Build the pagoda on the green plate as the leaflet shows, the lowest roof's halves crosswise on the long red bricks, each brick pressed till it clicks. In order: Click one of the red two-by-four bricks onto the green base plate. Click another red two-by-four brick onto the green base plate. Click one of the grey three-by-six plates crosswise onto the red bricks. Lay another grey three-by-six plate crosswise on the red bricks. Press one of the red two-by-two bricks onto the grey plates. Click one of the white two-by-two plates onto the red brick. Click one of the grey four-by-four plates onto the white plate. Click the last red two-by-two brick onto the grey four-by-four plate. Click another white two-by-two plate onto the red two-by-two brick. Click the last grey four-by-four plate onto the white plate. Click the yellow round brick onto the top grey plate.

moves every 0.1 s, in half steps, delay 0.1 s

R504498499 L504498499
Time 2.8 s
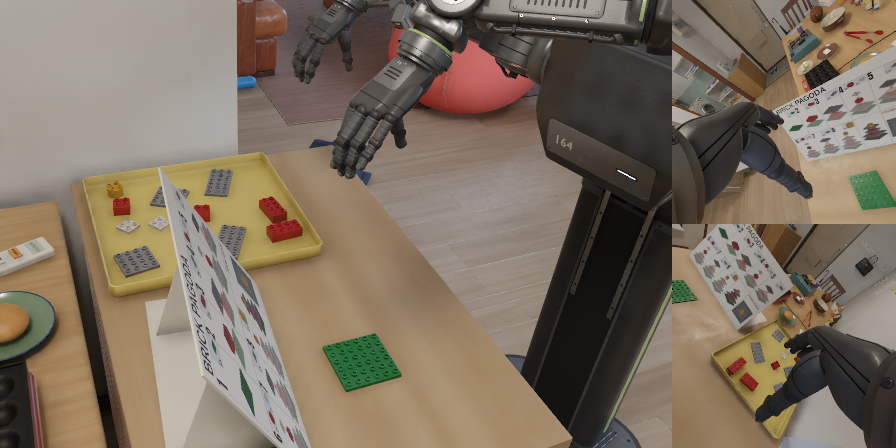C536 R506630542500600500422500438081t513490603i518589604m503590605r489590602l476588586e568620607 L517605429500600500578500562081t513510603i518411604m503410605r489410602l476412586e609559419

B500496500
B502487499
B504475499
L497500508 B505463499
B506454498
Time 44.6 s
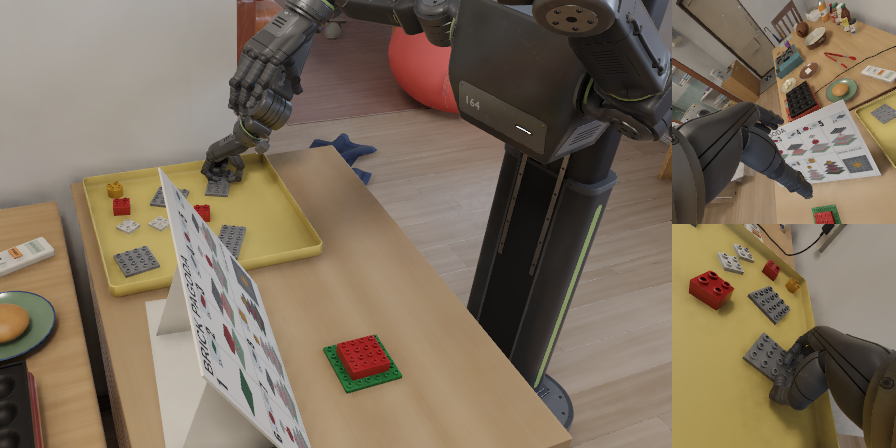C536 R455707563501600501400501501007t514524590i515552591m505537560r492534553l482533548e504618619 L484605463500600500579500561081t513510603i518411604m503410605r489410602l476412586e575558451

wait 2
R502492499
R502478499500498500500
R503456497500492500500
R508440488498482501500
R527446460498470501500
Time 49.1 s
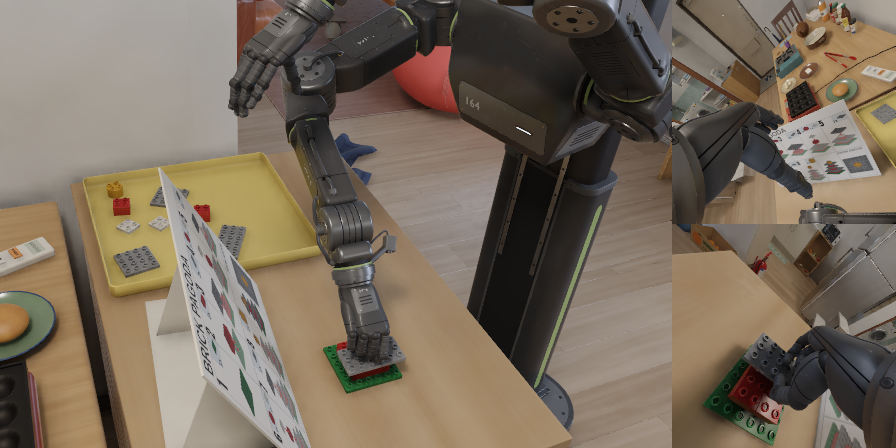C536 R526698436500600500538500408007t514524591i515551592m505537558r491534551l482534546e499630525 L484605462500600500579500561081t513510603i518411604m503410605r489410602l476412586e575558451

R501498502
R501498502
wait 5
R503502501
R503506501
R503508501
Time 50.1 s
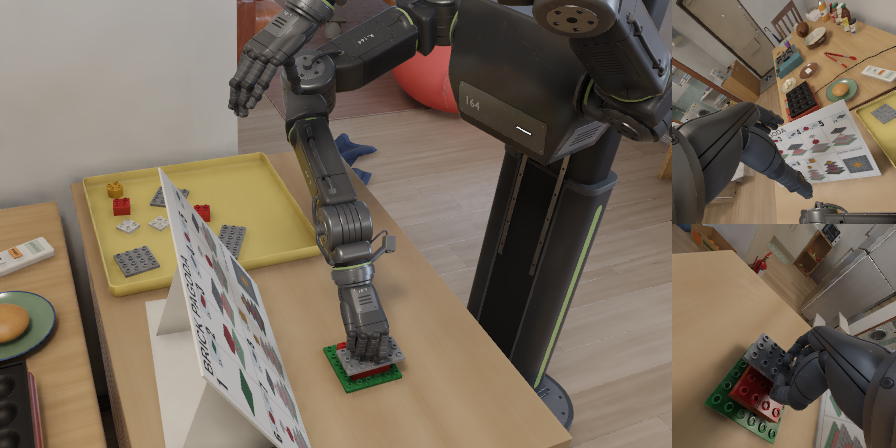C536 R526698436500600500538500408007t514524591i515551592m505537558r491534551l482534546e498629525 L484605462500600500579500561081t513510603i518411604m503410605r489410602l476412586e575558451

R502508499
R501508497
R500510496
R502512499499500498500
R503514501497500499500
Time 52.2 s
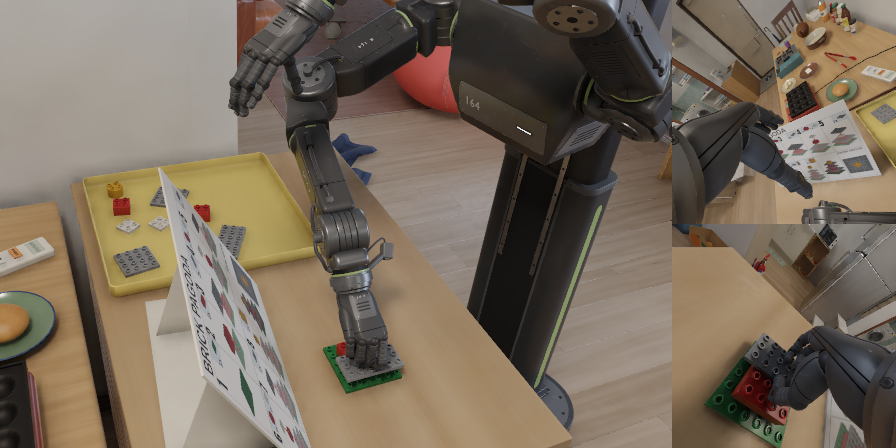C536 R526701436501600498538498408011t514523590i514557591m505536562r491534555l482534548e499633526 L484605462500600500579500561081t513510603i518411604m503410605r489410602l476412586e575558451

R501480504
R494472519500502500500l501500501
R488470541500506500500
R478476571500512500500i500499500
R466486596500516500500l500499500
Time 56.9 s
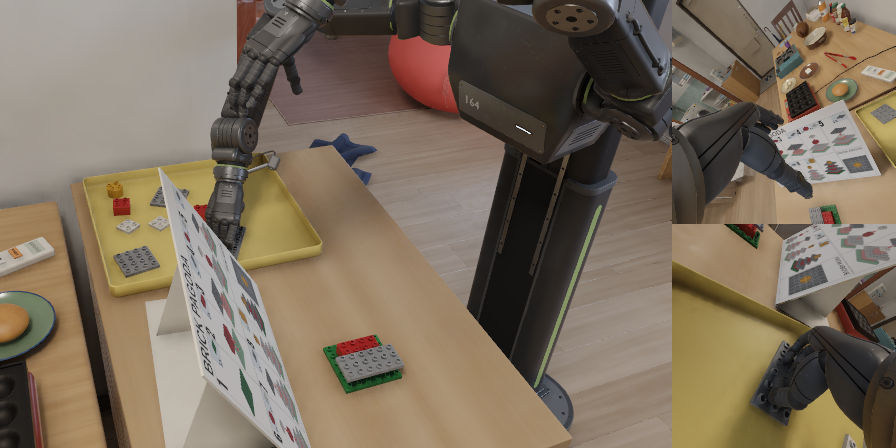C536 R466706512500600501492501400011t514522590i514556591m505536563r491534555l482533550e488621593 L484605462500600500579500561081t513510603i518411604m503410605r489410602l476412586e575558451

Rt500502500i500498500
Rt500505500i500495500
hold
Rt500501500i501495500
Ri500499499m500500499
Rt500501499i500498499m500500498r500500498l501501499
Rt500503499i500497499m500500497l501501498
Rm500500497r500500497
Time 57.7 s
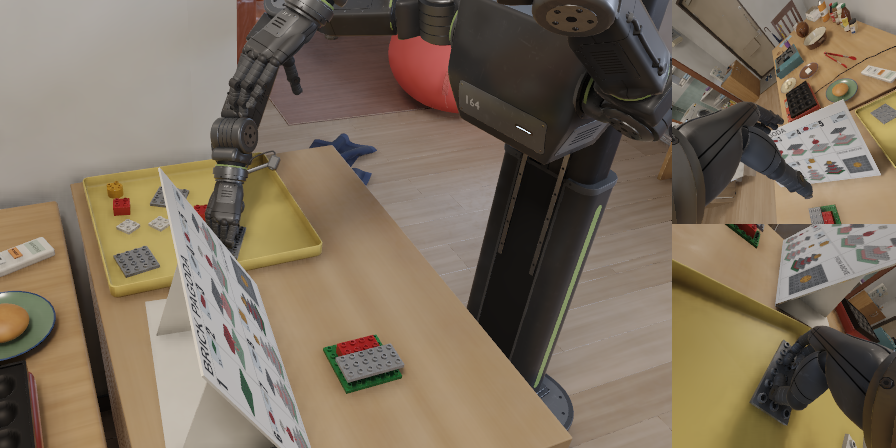C536 R466706512500600501492501400008t514524590i515552591m505536561r491534554l482533549e488621593 L484606462500600500579500561081t513510603i518411604m503410605r489410602l476412586e575558451

Rl500500498
hold
Rm500500498r500501498
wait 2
R504490500
R504478500
R506456498498508501500
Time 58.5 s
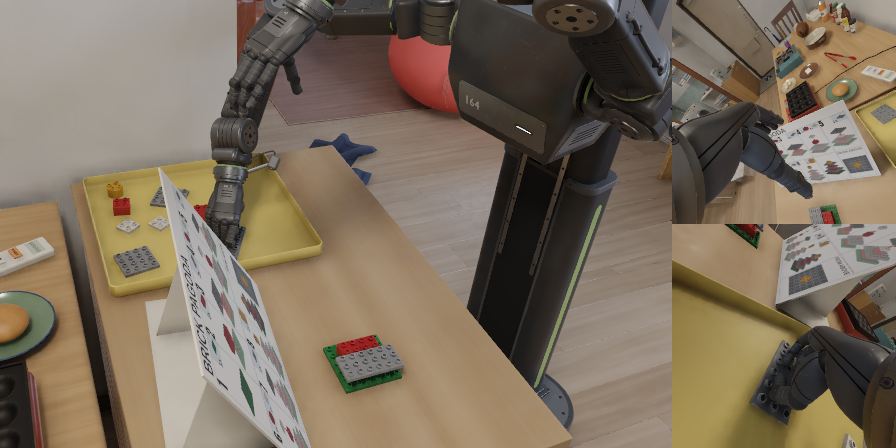C536 R466706512500600501492501400007t514525590i515552592m506536557r491535551l482533547e488621593 L484605462500600500579500561081t513510603i518411604m503410605r489410602l476412586e575558451

R514442492500516500500
R545448477500526500500
R579464459502534499500
R600480443500538500500
R609486431499542503500
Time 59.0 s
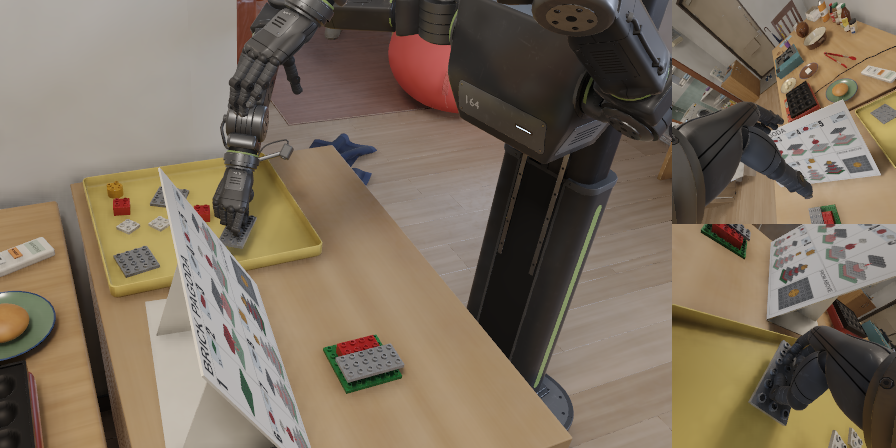C536 R472697509501600501480501402007t514525590i515552592m506536557r491535551l482533547e488617595 L484605463500600500579500561081t513510603i518411604m503410605r489410602l476412586e575558451

R608488423499542503500
R605488415496542501500e488552417
R601488410496542501500
R597490406498542501500
R594490403500542500500
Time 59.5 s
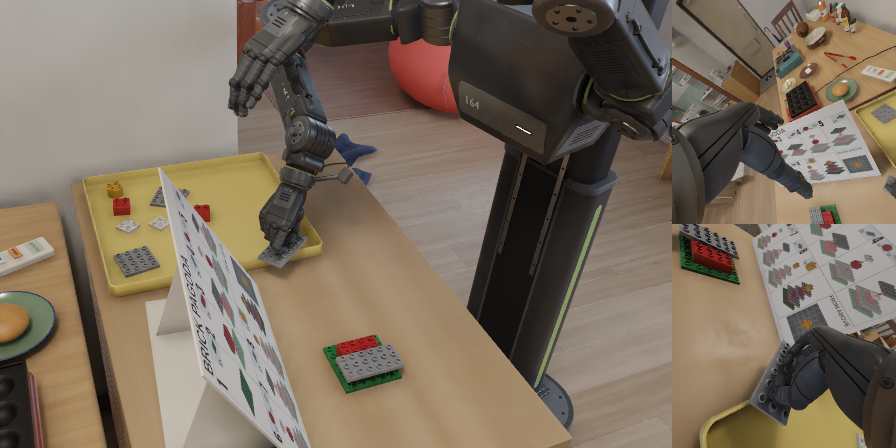C536 R494695493500600501452501412007t514525590i515552592m506536557r491535551l482533547e487627583 L484605462500600500579500561081t513510603i518411604m503410605r489410602l476412586e575558451

R588490398500540500500e516548351
R581490392500540500500e521520336
R575492388500540500500e527476318
R569494384500540500500e538432306
R563492384499540503500e555416312
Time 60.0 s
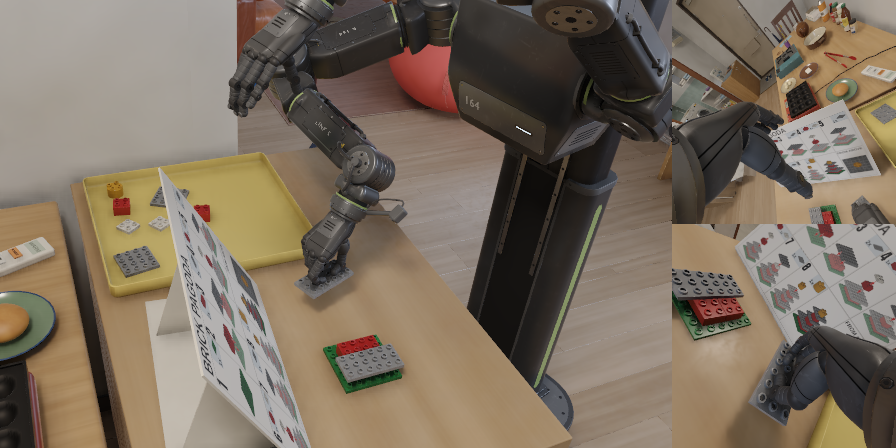C536 R512694471501600501428501431007t514525590i515552592m506536557r491535551l482533547e489635551 L484605462500600500579500561081t513510603i518411604m503410605r489410602l476412586e575558451

R552494388499540503500e573424331
R543496398499540503500e584446359
R532506420500536500500e575472399
R524516444500528500500e562496432
R512520470498518501500
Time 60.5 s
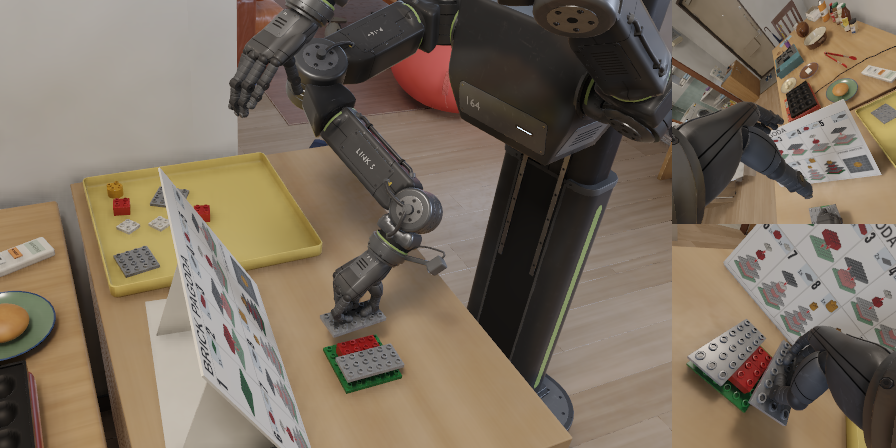C536 R522694448500600501411500455007t514525590i515552592m506536557r491535551l482533547e503621517 L484605462500600500579500561081t513510603i518411604m503410605r489410602l476412586e575558451

R507518489
R502512499
hold
hold
hold
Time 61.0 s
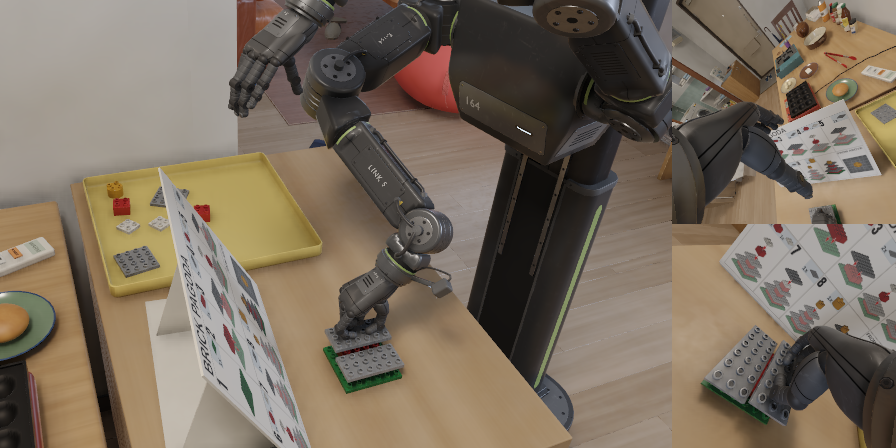C536 R523697444500600500408500462007t514525590i515552592m506536557r491535551l482533547e508623512 L484605462500600500579500561081t513510603i518411604m503410605r489410602l476412586e575558451

hold
hold
hold
R499500503
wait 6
R503504503
R506508504500498500500
R506510504
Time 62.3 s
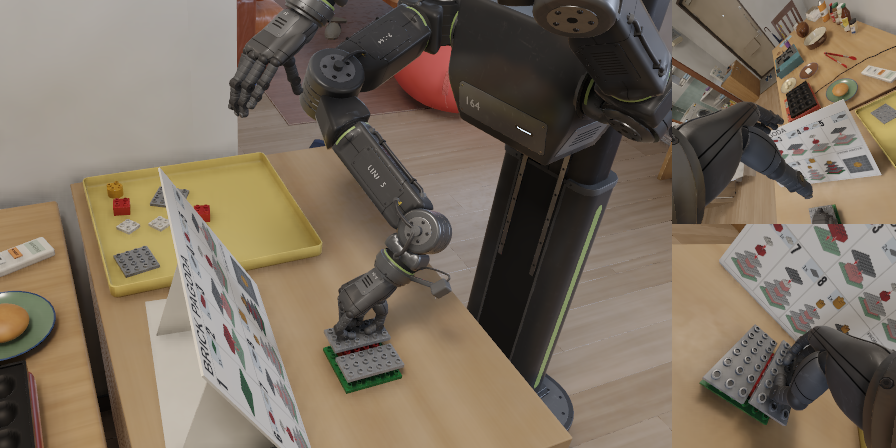C536 R523698444500600500408500462007t514525590i515552592m506536557r491535551l482533547e508623512 L484605462500600500579500561081t513510603i518411604m503410605r489410602l476412586e575558451

R503508501e501516504
R499508498e503522503
R497508497e503522503
R498512501502500499500e502522506
R501514502501500497500e502522506
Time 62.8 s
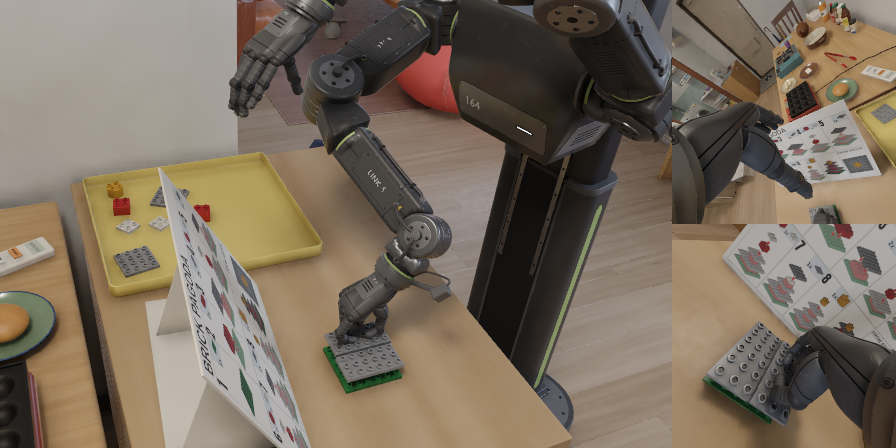C536 R523700444500600500408500461007t514525590i515552592m506536557r491535551l482533547e508626513 L484605462500600500579500561081t513510603i518411604m503410605r489410602l476412586e575558451

R501522504e503526507
R501528504501500497500e505528507
R501528502501500497500
hold
hold
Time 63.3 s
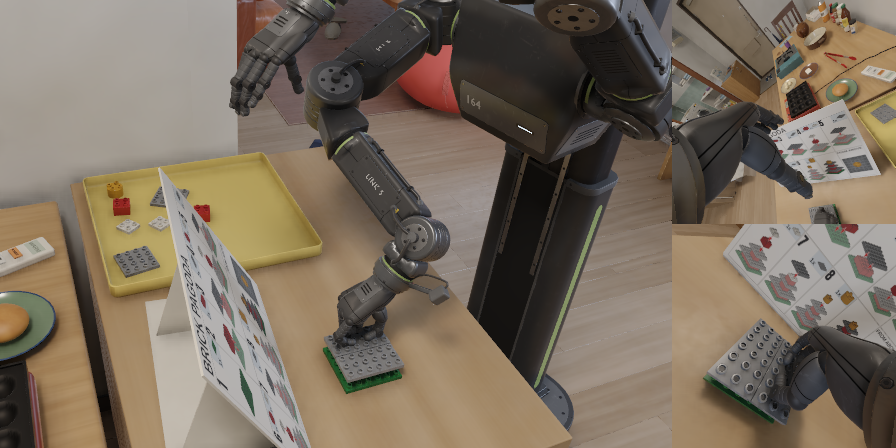C536 R523701444502600501408502461007t514525590i515552591m506536557r491535551l482533547e508629514 L484605463500600500579500561081t513510603i518411604m503410605r489410602l476412586e575558451

hold
R501510502
R501500502l500500499e497492499
R501498502t500501500i500499500m500500501r500499501l501500500e499490496
Rt500499500i499502500m500500503r500500502l500500501
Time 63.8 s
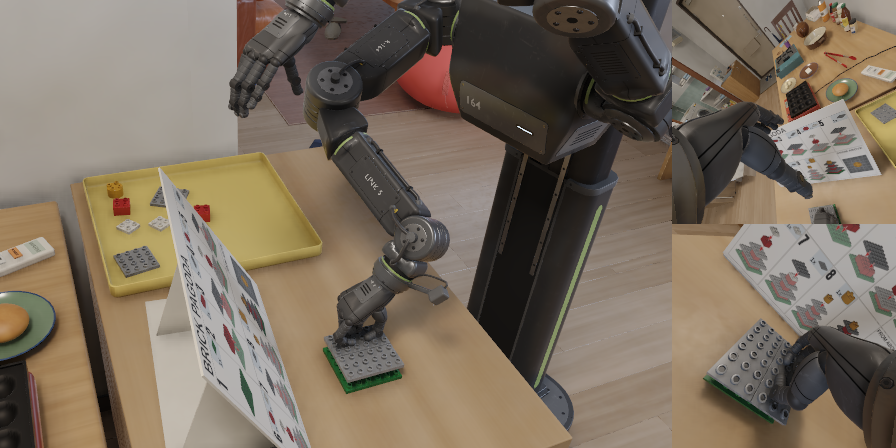C536 R523701444502600501408502461007t514525590i515552591m506536557r491535551l482533546e508629514 L484606462500600500579500561081t513510603i518411604m503410605r489410602l476412586e575559451

Rt500498500i499505500m500500505l500500503
Ri499505501r500500502
Rt500498501i499505501r500500502
R501498502t500498501
R501492502l501500501
R500482504r500500501e495480498
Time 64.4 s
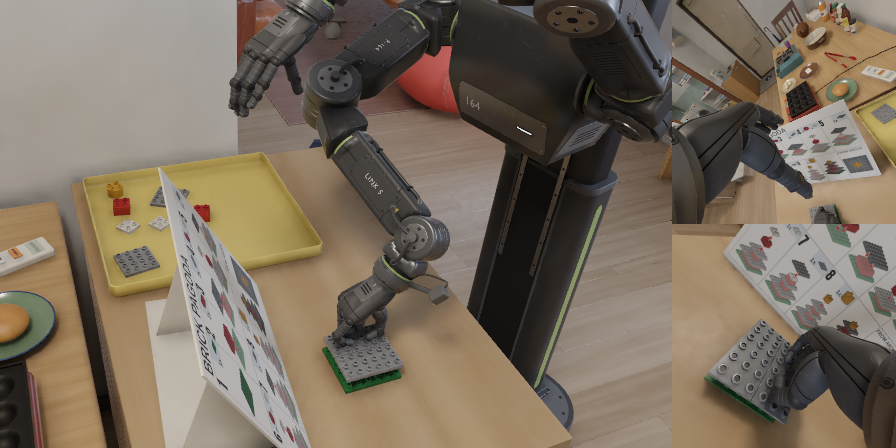C536 R523701444502600501408502461011t514523590i514556591m506536562r492535554l482533549e508628513 L484605462500600500579500561081t513510603i518411604m503410605r489410602l476412586e575558451

R493474520e481464507
R483468541500502500500i500499500r500499501e470450516
R470474567500504500500e457434529
R457484589t500501500e451422540
R444492607500504500500e446430555
